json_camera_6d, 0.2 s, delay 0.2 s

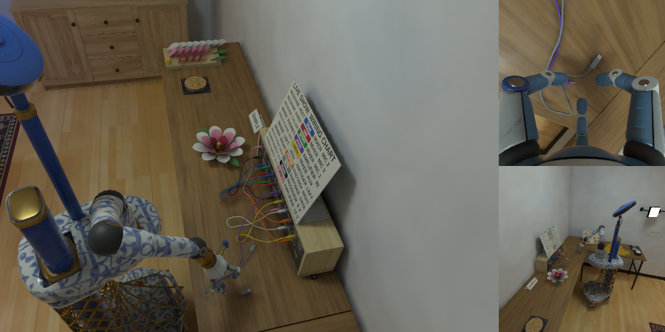R -83 428 1422, 38 61 69, 49 50 -71, 46, tips 0 -32 137, 26 15 136, -27 16 136. Base. Camera 1430, 5 -67 -74
{"arm": {"position": [-0.083, 0.428, 1.422], "rotation": [0.788, -0.607, 0.109, 0.487, 0.504, -0.713], "gripper": 0.046, "thumb": [0.000, -0.032, 0.137], "index": [0.026, 0.015, 0.136], "middle": [-0.027, 0.016, 0.136]}, "base": [0.000, 0.000, 0.000]}

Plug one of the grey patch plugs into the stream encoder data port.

{"arm": {"position": [-0.054, 0.457, 1.422], "rotation": [0.596, -0.794, 0.123, 0.639, 0.375, -0.671], "gripper": 0.032, "thumb": [0.000, -0.025, 0.129], "index": [0.017, 0.010, 0.128], "middle": [-0.018, 0.011, 0.128]}, "base": [0.000, 0.000, 0.000]}
